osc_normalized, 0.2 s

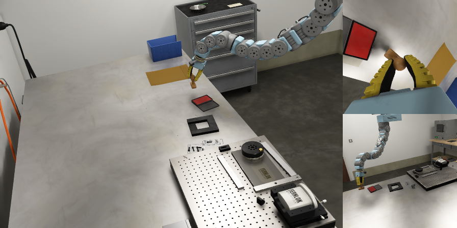R 690 464 69, 24 31 -92, 69 62 39, 24. Base. Camera -1241 1346 1126, 80 -30 -52, -41 -90 -12

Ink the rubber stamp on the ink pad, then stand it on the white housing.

[-0.103, 0.002, 0.039, 0.010, -0.001, -0.296, 0.68, 0.002, 0.000, -0.001]
